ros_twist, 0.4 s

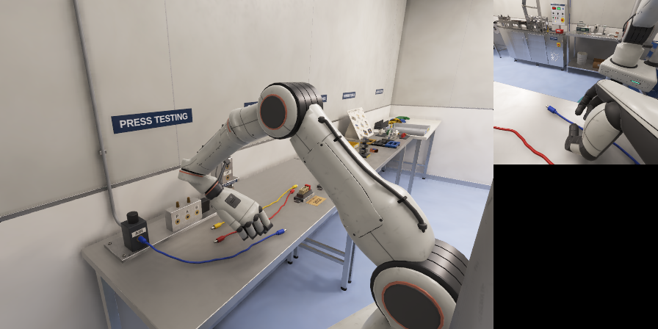R 579 -5 50, 18 -46 -87, -94 -35 -1, 11, tips 25 44 154, 25 90 156, 9 61 105, -14 57 94, -31 56 84. Base. Camera -102 382 529, 85 -44 -30, -46 -89 -1

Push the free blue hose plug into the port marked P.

twist: {linear: {x: -0.023, y: -0.096, z: -0.009}, angular: {x: -0.02, y: -0.01, z: -0.53}}
gripper: {position: 0.010}
thumb: {thumb_x: 0.000, thumb_y: 0.000, thumb_z: 0.000}
index: {index_x: 0.000, index_y: 0.000, index_z: 0.000}
middle: {middle_x: 0.000, middle_y: 0.000, middle_z: 0.000}
ring: {ring_x: 0.000, ring_y: 0.000, ring_z: 0.000}
little: {little_x: 0.000, little_y: 0.000, little_z: 0.000}
cmd_vel: {linear: {x: 0.000, y: 0.000}, angular: {z: 0.000}}
